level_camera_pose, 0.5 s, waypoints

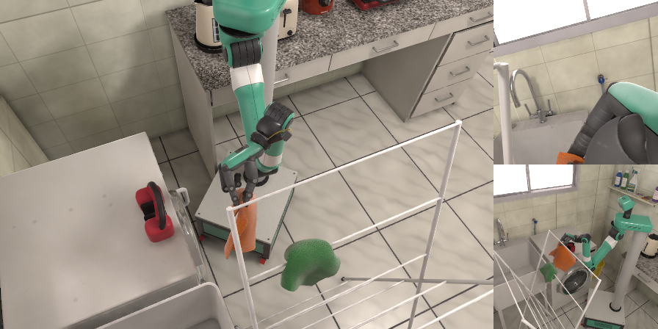R -22 956 524, 0 65 -76, -97 -19 -16, 0, tips 25 39 153, 26 61 154, 9 56 79. Camera 2288, 0 83 56, 100 0 0
R494739381500565424403481484000t500500500i500500500m500500500

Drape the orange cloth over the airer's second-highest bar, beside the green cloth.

R523743394510564424406482472000t500534487i506469484
